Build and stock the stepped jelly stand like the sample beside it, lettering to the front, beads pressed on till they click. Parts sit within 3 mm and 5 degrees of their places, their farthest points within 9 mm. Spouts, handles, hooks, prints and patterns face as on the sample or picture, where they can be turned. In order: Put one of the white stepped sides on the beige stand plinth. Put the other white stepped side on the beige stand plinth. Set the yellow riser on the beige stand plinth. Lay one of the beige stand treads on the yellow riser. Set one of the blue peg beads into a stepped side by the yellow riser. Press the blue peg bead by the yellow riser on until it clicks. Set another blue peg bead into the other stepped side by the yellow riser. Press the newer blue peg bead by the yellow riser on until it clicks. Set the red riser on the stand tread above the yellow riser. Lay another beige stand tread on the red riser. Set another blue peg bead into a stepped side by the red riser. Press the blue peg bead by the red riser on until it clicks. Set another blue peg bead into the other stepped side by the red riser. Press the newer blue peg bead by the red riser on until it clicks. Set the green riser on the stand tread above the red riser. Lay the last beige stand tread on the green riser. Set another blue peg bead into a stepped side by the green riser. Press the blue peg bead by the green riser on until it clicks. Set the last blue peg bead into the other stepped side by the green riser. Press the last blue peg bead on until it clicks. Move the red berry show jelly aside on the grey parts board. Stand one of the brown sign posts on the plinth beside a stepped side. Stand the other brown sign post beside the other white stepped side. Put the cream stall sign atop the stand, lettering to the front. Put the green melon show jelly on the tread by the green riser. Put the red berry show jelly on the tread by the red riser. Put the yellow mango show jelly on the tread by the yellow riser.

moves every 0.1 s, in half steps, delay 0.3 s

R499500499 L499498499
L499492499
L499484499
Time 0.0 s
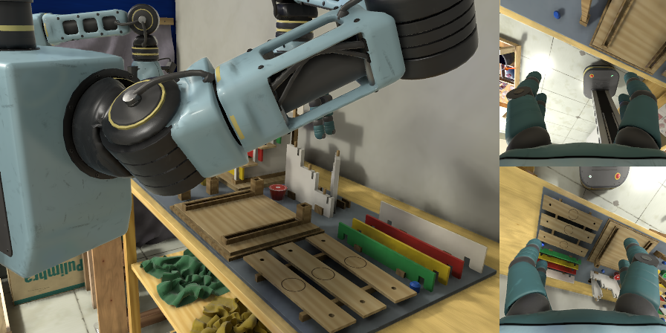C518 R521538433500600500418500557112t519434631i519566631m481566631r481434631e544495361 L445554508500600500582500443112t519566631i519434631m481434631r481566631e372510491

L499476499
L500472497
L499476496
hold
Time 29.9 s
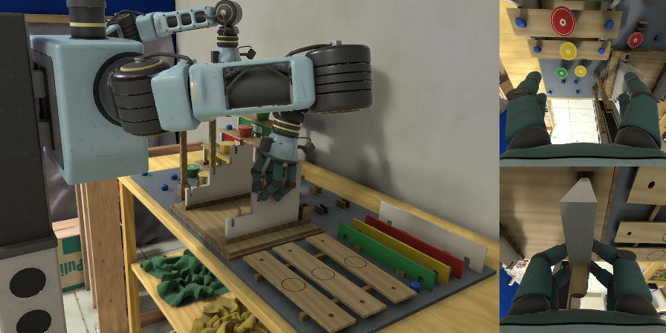C518 R516588477478597489555503416004t519491629i519511631m481510631r481490630e535517409 L489549566500600500554500416112t519566631i519434631m481434631r481566631e415509577

R499500497t500501500i500501500m500499500r500499500
R499498497t500498500i500502500m500502500r500498500
R498496499t500496500i500504500m500504500r500496500
R496484498t500494500i500506499m500507499r500494500
R496466498t500492501i500506500m500507500r500493501
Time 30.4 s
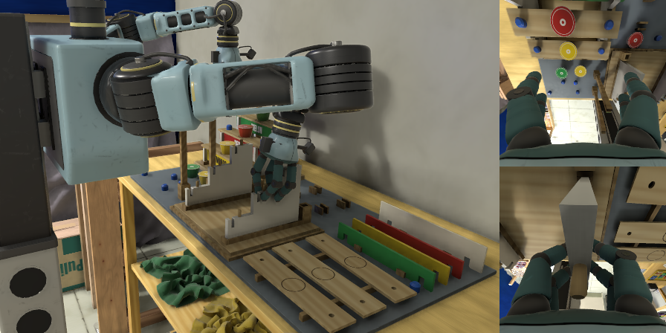C518 R517587477478597490555503416007t519489630i519513631m481512631r481488630e535517408 L489549566500600500555500416112t519566631i519434631m481434631r481566631e415509577

R499438497t500495501i500504500m500505500r500495501
R499412497e492462492
R503392497499506497500e490452493
R508388497497512497500
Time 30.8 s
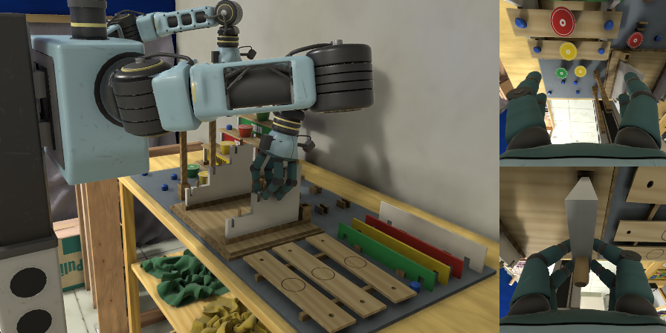C518 R516584477478597490555503416020t519482630i519518631m481518631r481482631e535515408 L489549566500600500555500416112t519566631i519434631m481434631r481566631e415509577

R524404491496522494500
R544432484496530494500
R571468476495540491500
R592500472494550489500
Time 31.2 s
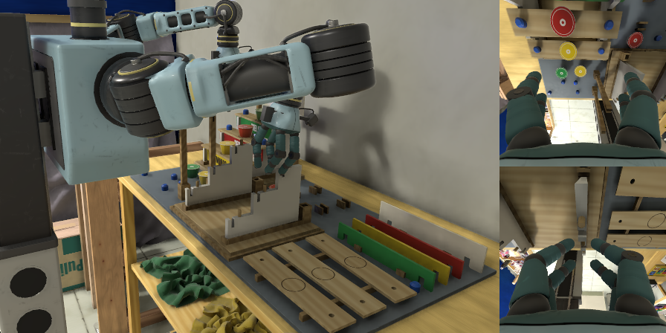C518 R517567477479597490551502414022t519481631i519519631m481519631r481481631e533507405 L489549566500600500555500416112t519566631i519434631m481434631r481566631e415509577

R605528469493562486500
R606546467491570485500
R603556468492574483500e501514483
R599558468494574482500e501514487
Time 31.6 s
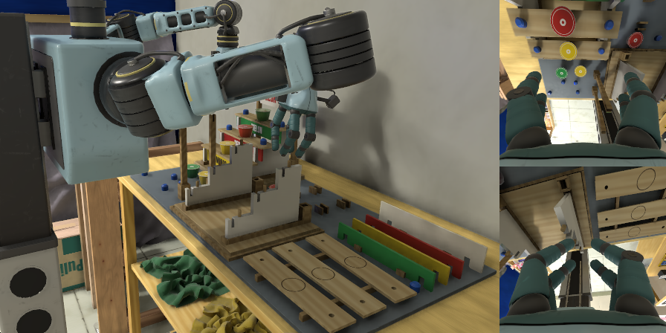C518 R530561473482598492529498404022t519481631i519519631m481519631r481481631e532507401 L489549566500600500555500416112t519566631i519434631m481434631r481566631e415509577

R596558469495574482500e501514492
R596560469496574483500
R598562470498576484500
R600564469500576485500
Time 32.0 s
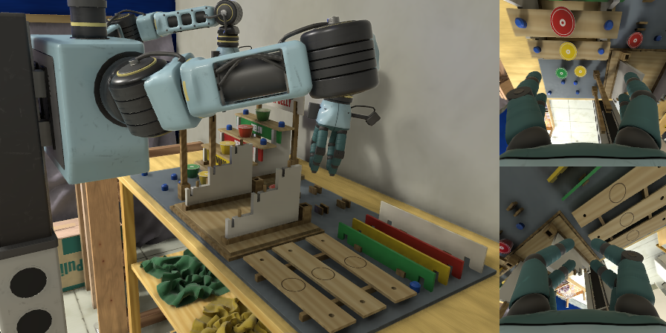C518 R548570468488599495486493401022t519481631i519519631m481519631r481481631e532510398 L489549566500600500555500416112t519566631i519434631m481434631r481566631e415509577

R603570468500574485500
R602572470502568486500
R592578472501560487500
R580578476502550490500
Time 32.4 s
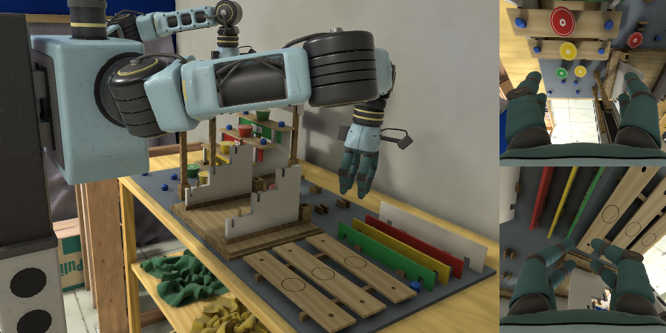C518 R565581463493600497444494418022t519481631i519519631m481519631r481481631e533514398 L489549566500600500555500416112t519566631i519434631m481434631r481566631e415509577

R555568482501534492500
R531552489501520494500
R511530496
hold
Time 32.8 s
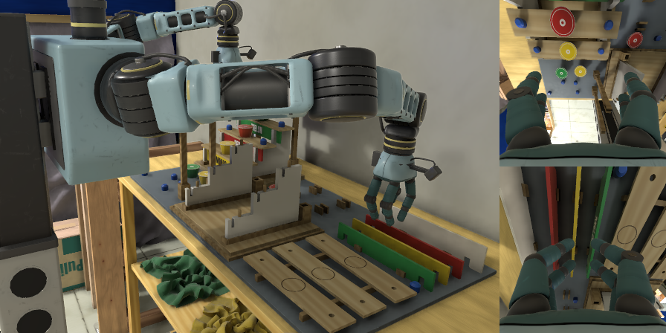C518 R581594459498600499419498441022t519481631i519519631m481519631r481481631e535520402 L489549566500600500555500416112t519566631i519434631m481434631r481566631e415509577

hold
R498500499
hold
hold
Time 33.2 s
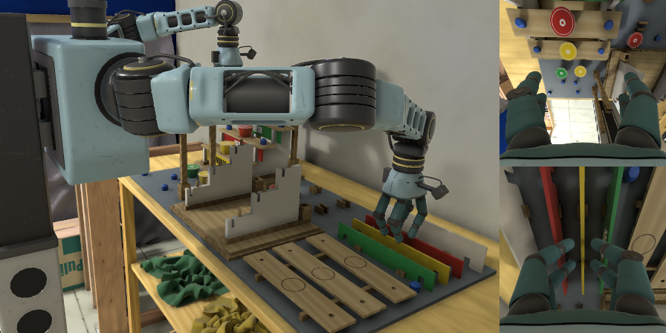C518 R583599458500600499416500446022t519481631i519519631m481519631r481481631e535522403 L489549566500600500555500416112t519566631i519434631m481434631r481566631e415509577

hold
R496512498t500504500i500496500m500495500r500505500
R496524498
R496534498t500504500i500496500r500505500
R498534499t500504500i500496500m500495500r500505500
R497522501t500504500i500496500m500495500r500505500
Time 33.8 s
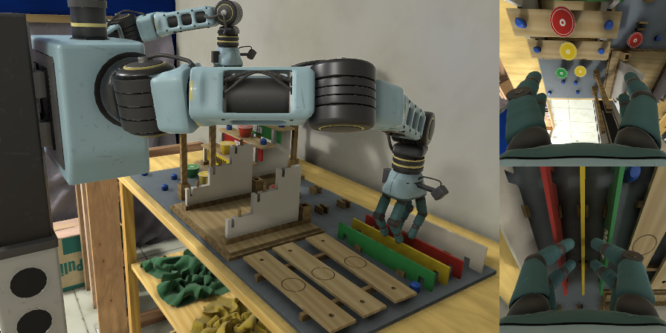C518 R583600458500600499416500446019t519483631i519518631m481518631r481482631e535522403 L489549566500600500555500416112t519566631i519434631m481434631r481566631e415509577

Rt500504500i500496500m500495500r500505500
Rt500504500i500496500m500495500r500505500
Rt500504500i500496500m500495500r500505500
Rt500504500i500496500m500498500r500503500
